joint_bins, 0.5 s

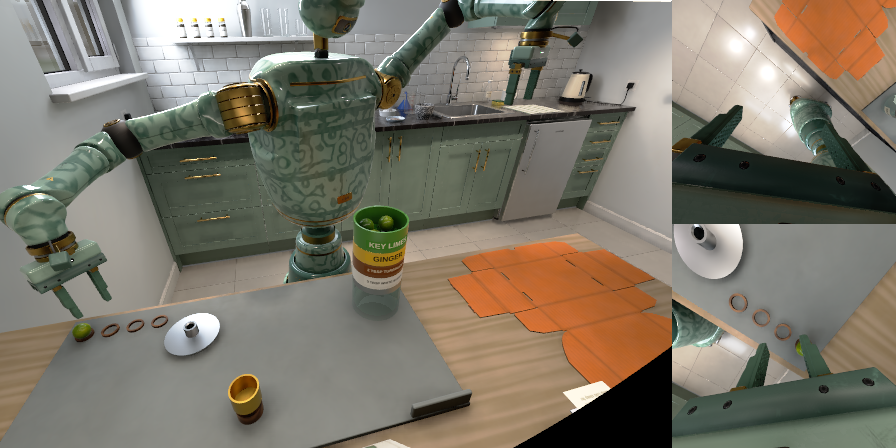R joints 112 136 -111 97 -122 91 -85, 107 -658 917, 15 5 -99, 34 -94 0, 44. L joints -8 135 18 96 164 -102 49, 423 392 1231, 0 0 -100, 0 -100 0, 110. Torso joints 357. Base. Camera 781 -557 1366, -66 55 -51, 64 77 -2

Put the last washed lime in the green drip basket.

136 121 122 83 141 122 92 101 128 128 128 128 128 128 128 255 128 128 128 128
